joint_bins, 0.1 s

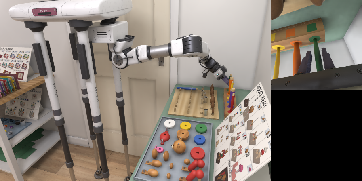R joints 8 103 -113 100 -128 71 -74, 803 311 91, 70 1 -71, 0 100 2, 28. Torso joints 643. Base. Camera 686 -1002 615, -33 85 -41, 94 33 -6

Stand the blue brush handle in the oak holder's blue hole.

129 130 131 133 132 130 129 64 128 128 128 128
